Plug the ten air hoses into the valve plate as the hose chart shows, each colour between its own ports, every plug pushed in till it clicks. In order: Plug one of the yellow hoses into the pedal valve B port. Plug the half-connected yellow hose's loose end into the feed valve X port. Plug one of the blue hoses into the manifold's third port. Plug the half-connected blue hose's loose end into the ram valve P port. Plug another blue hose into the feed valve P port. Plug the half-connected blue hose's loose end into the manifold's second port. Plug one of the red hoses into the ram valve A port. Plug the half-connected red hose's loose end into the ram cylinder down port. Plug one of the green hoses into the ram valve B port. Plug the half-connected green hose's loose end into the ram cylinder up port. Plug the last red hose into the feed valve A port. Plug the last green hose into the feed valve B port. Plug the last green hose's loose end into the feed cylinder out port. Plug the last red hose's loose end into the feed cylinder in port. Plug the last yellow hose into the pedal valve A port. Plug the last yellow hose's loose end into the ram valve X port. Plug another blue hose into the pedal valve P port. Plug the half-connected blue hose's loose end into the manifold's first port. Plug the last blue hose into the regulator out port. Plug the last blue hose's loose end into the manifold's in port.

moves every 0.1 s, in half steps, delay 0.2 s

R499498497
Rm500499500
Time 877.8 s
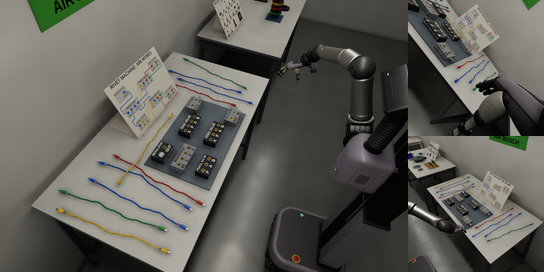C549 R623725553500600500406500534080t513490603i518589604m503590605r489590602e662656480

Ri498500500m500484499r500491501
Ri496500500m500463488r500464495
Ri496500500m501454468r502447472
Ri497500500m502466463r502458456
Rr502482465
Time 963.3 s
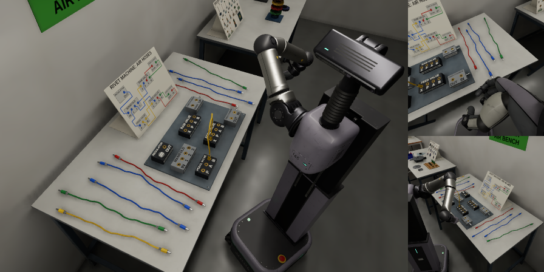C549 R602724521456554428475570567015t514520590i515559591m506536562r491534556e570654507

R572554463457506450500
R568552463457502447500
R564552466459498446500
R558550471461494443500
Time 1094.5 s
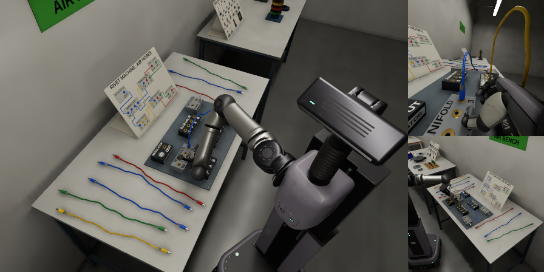C549 R498762455454566560561475575015t515520591i514559591m505536561r492534555e529687453

hold
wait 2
R500498512486502508500
R498498524475502515500
R498496536465502521500
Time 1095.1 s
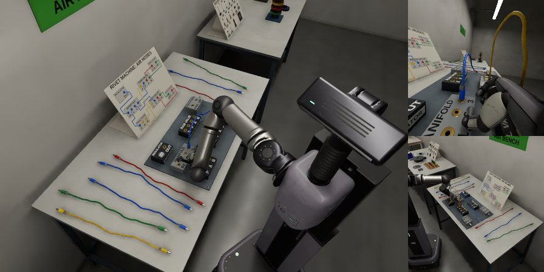C549 R498762455455566560561474575015t514520591i514559591m505537562r492534555e529687453

R497496537464500523500
R488498532474500517500
R480502526
R477502519
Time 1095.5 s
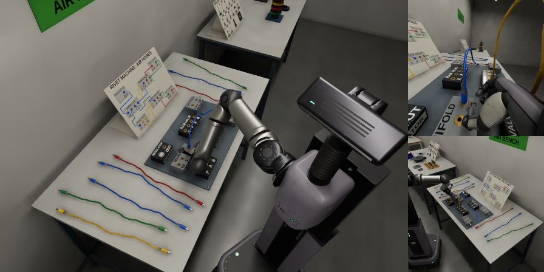C549 R497762461447570548564496577015t514520591i514559591m505537562r492534555e540680458

R483502513
R490500506
hold
R500498500
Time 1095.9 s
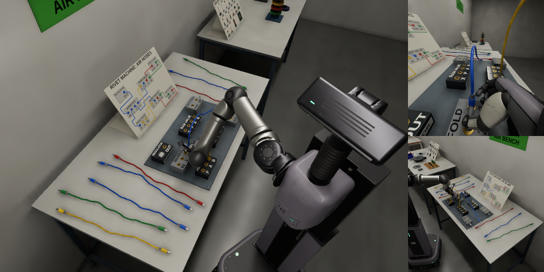C549 R494763464446571545564500577015t514520591i514559591m505537562r492534555e540680458

hold
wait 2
Rt500505500i500495501
hold
Ri500495500
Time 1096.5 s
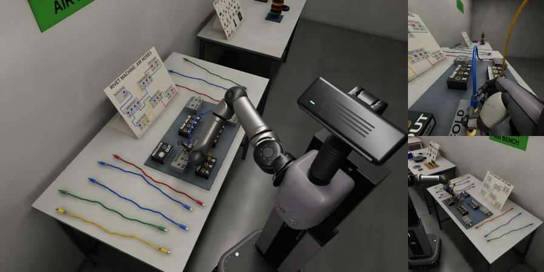C549 R493763465446571545564500577015t514520591i514559591m505537562r492534555e540680458

Ri501494500
Rt500501500i501494500
Rt500502500i501494500
Rt500503500i500499499
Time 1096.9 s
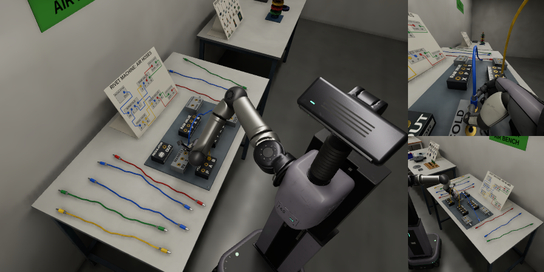C549 R493763465446571545564500577006t514525591i515551592m505537562r492534555e540680458

Rt500503500
Rt501504497i501493496
Rt502514492i504483490m500500498r500500498
Rt503522485i506476482m500500497
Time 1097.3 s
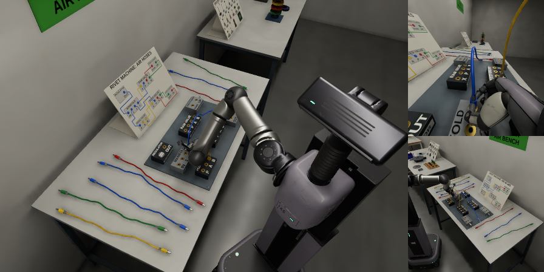C549 R494763465446571545564500577004t514527591i515551592m505537562r492534555e540680458

Rt504524483i507475479r500500497
Rt504525482i507474478m500500497
Rt504526481r500500498
Rm500500497r500500498
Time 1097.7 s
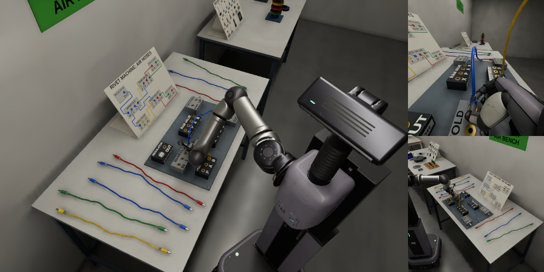C549 R494763465446571545564500577002t515528590i515549592m505537559r492534553e540680458

Rt504525481i507474477r500500498
hold
Ri507473476m500500498r500500498
hold
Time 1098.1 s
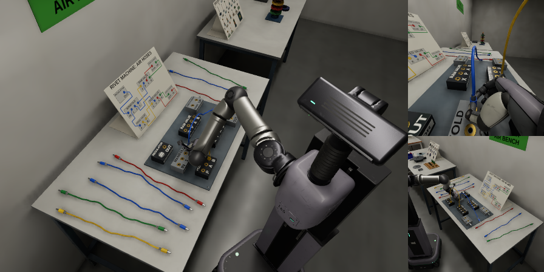C549 R494762465446571545564500577002t515528591i515549593m505537555r492534549e540680458

R499502497501500498500
R500506496504500498500m500501498r500501498
hold
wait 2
Rr499501499
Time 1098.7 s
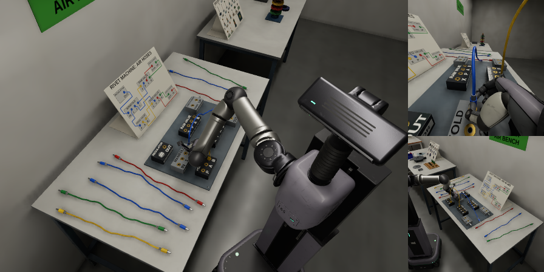C549 R494763465446570546564498577002t515529590i515549593m505538553r492535547e540680458

hold
hold
hold
R498512496498514499500
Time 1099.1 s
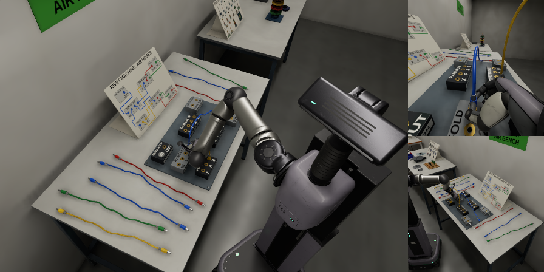C549 R494763465446570547564498577002t515529590i515549593m505538553r491536546e540680458

R497518494498530499500
R495518493500544500500
R495516493501548498500
R494514494499548497500
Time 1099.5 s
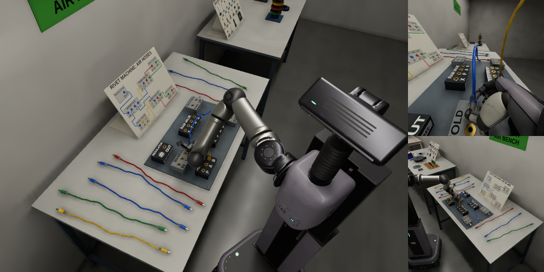C549 R494763464453570553573498568002t517529590i515549593m505538553r491536546e537683457

R496512495498544499500
R497512498498518499500
R498508499500488500500
R501506498500464500500
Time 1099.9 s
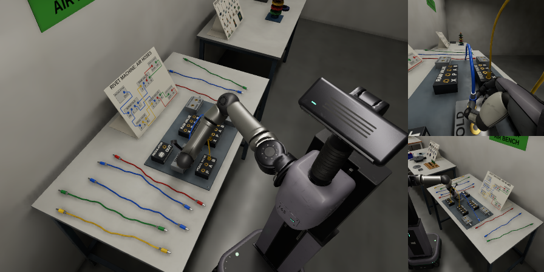C549 R494765464467571562587498549002t518529590i515549593m505538553r491536546e532686455

R500506500499456502500e520480509
R499506497500466500500
hold
R498506496
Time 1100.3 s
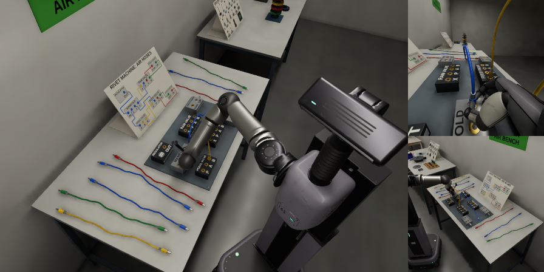C549 R494765464456571556577498563002t518529590i515549592m505538553r491536546e535684456

hold
hold
hold
hold
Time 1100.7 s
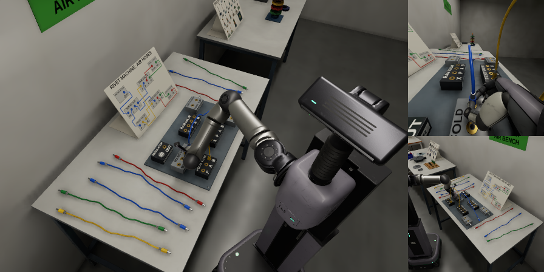C549 R494765464454570554574497567002t518529590i515549592m505538553r491536546e535683456

hold
R497510498497484501500
R498514499497472501500
R498514499498474499500i507474478
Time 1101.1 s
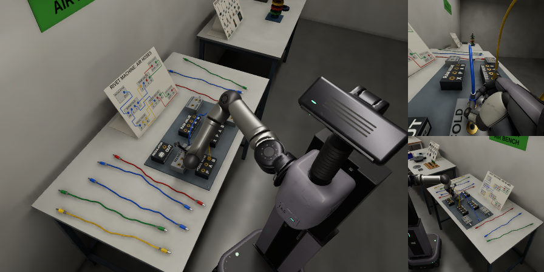C549 R494765464454570554574497567002t518529590i515549592m505538553r491536546e535683456

R497514498498484499500
hold
hold
hold
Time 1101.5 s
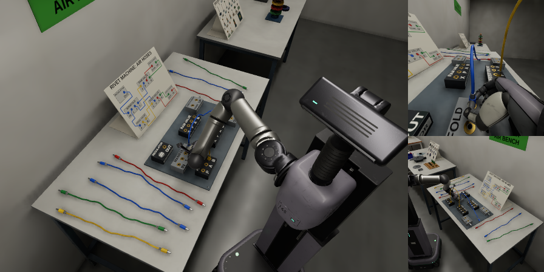C549 R494765464447570548565498576002t519529590i515549592m505538553r491536546e537682457

R499506497500500500500t499514492i503484491
R501500498t500500501i500499500
R501498498t500499500i500501500
R502494497t500497500i499503500
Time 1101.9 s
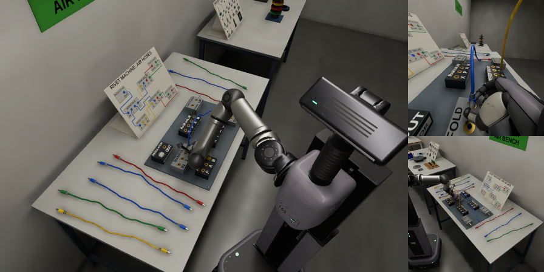C549 R494765464447570548565498576003t519527591i515549592m505538553r491536546e537681457

R514492487t500496499i499504500
R524490475t499493500i499508500m500499502r500499502
R524488463509502492500t497494500i499508499m500499506r500498505
R513486457521502484500t496496500i499505499m500498506r501498505
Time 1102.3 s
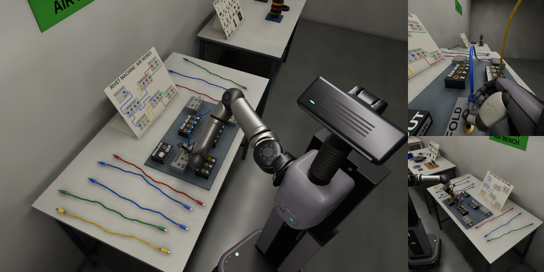C549 R496764463447570547565498576010t518523590i514554592m505537553r491536547e538681458

R504486458526500478500t497499500m500500506r501499505
R499488462525500477500m500500504r500500504
R499492474518500485500t499500500r500500503
Rm500500502r500500502
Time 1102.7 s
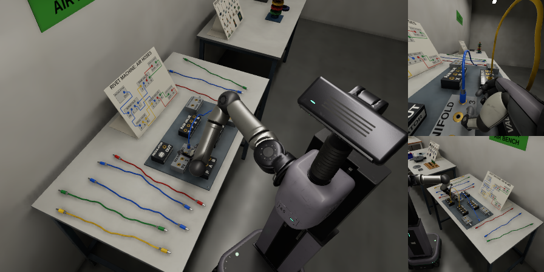C549 R498762457454569556564482574015t515520590i514559591m505536561r492534553e532685455

hold
hold
hold
hold
hold
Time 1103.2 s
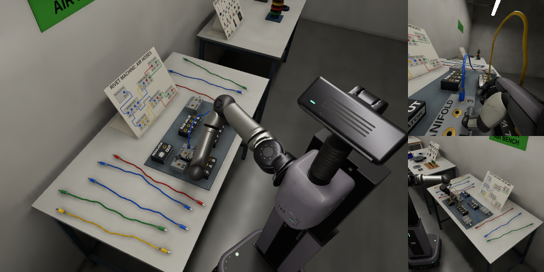C549 R498762455457568559564477574015t514520590i514559591m505536562r492534555e530686454

R498500499
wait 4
R500478504496500502500
R496454511493500505500
R492422521488498509500
